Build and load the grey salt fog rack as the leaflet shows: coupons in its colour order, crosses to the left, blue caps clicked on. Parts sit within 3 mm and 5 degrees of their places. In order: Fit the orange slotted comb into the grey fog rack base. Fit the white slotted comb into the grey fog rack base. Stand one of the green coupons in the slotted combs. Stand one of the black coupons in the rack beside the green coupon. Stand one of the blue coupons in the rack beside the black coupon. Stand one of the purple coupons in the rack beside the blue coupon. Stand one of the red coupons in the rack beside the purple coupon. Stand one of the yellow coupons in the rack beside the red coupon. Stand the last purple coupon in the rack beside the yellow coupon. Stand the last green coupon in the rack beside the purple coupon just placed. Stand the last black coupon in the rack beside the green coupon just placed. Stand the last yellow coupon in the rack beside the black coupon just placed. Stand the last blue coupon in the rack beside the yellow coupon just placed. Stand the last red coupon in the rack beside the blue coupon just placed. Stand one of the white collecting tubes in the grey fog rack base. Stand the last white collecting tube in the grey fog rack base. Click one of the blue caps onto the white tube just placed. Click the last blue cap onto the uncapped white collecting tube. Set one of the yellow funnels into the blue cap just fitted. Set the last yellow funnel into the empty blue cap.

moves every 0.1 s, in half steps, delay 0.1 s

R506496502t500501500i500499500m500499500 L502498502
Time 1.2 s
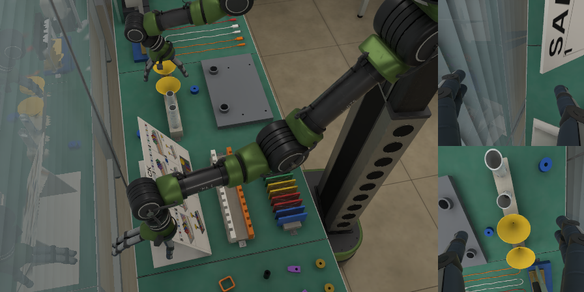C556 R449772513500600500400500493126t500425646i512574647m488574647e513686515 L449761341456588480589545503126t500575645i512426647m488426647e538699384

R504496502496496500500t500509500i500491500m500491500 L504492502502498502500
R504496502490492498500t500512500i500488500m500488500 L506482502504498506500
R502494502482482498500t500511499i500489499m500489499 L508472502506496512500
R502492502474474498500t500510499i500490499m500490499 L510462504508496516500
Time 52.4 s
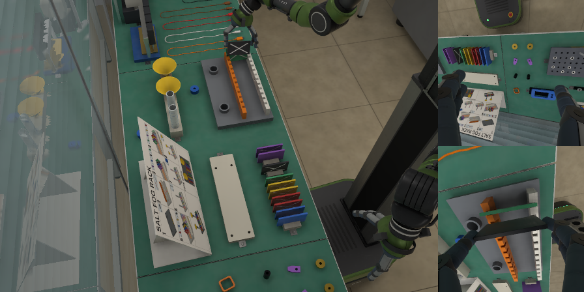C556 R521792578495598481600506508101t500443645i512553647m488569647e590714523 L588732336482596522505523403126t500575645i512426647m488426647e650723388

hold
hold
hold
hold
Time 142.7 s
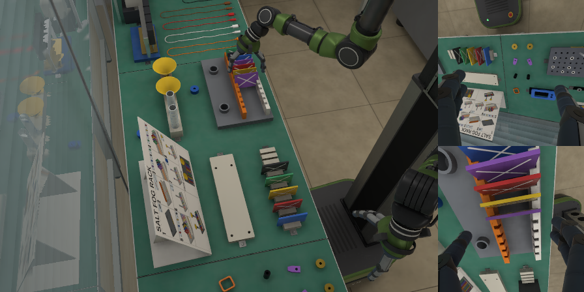C556 R526790539497599487599505512118t500432645i512567647m488567647e611723493 L588732336482596522505523403126t500575645i512426647m488426647e650723388

R486490350508488535500
R484504350507488537500
R484512350507488537500
R487516353507488539500
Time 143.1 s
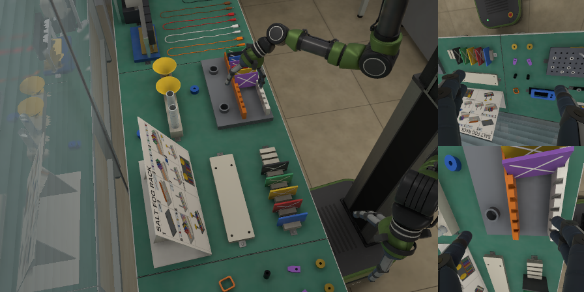C556 R523787514479597491595523519118t500432645i512567647m488567647e627722484 L588733335482596522505523403126t500575645i512426647m488426647e650723388

R493516354505492538500
R506512370503498538500
R517506385501502537500
R533502395499506529500
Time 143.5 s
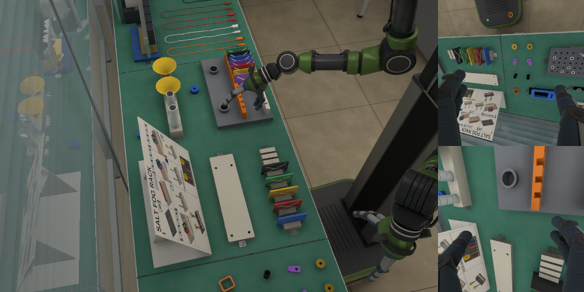C556 R520789489458590493587542525118t500432645i512567647m488567647e640720487 L588732335482596522505523403126t500575645i512426647m488426647e650723388

R545504396497510520500
R550502401496510509500
R550500409498508500500
R549502419498506491500
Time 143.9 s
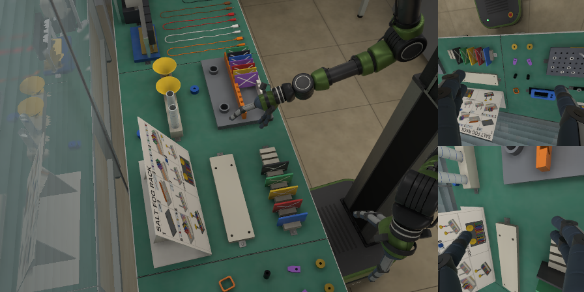C556 R526789471445583495581555521118t500432645i512567647m488567647e647717499 L588732335482596522505523403126t500575645i512426647m488426647e650723387

R554504417502508484500
R561504404504510476500
R567506389509512465500
R571512380514514454500
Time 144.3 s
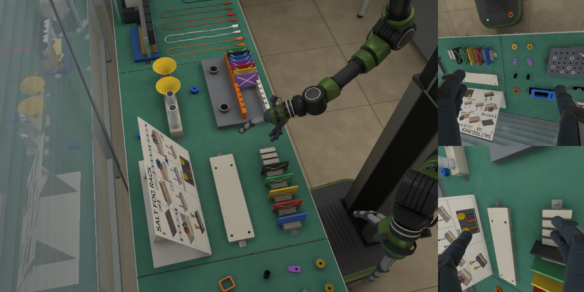C556 R535790456451587498586549517118t500432645i512567647m488567647e640717511 L588732335482596522505523403126t500575645i512426647m488426647e650723388

R573522374517514447500
R571534371521512441500
R559548389519510449500
R541560418514506460500
